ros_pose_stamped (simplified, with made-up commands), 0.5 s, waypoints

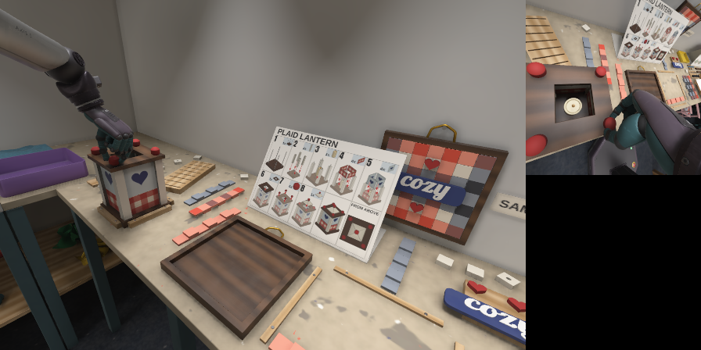R 451 382 215, -21 16 -96, 78 -56 -26, 11, tips 15 29 124, 15 64 125, 7 45 62, -10 43 56, -22 41 51. Base. Camera 265 -339 466, 67 62 -41, 69 -72 4
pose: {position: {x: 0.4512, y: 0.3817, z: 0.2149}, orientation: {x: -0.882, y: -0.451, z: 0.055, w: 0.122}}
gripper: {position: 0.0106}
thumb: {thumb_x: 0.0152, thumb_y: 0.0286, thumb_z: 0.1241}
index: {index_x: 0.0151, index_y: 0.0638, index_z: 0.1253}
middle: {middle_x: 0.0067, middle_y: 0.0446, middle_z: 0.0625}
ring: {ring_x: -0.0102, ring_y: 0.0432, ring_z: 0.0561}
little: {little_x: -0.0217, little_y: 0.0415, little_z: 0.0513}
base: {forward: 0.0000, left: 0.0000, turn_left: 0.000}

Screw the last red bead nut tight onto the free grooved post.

pose: {position: {x: 0.4498, y: 0.3803, z: 0.2149}, orientation: {x: -0.978, y: 0.163, z: -0.022, w: 0.130}}
gripper: {position: 0.0000}
thumb: {thumb_x: 0.0181, thumb_y: 0.0394, thumb_z: 0.1211}
index: {index_x: 0.0171, index_y: 0.0525, index_z: 0.1223}
middle: {middle_x: 0.0067, middle_y: 0.0447, middle_z: 0.0625}
ring: {ring_x: -0.0105, ring_y: 0.0432, ring_z: 0.0561}
little: {little_x: -0.0210, little_y: 0.0406, little_z: 0.0520}
base: {forward: -0.0002, left: -0.0001, turn_left: 0.000}
